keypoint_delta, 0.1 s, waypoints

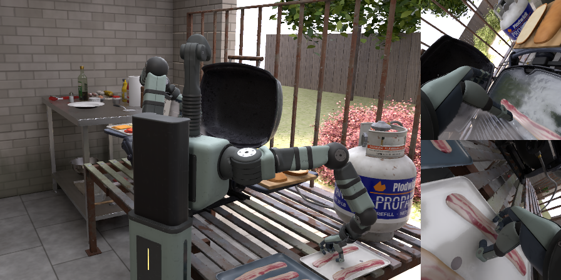R 468 770 1334, 0 100 0, -55 0 83, 32, tips 13 9 91, 13 70 91, 5 37 62, -8 34 55. L -87 331 1804, 17 98 6, -95 18 -26, 81, tips 13 10 103, 18 -89 104, 3 -89 105, -11 -90 102. Base. Camera 772, 1 24 97, 100 -2 0

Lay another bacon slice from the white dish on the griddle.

R513501508502500497497500504t500500500i500499500m500500499r500500499 L500500500500500500500501500 B500500499
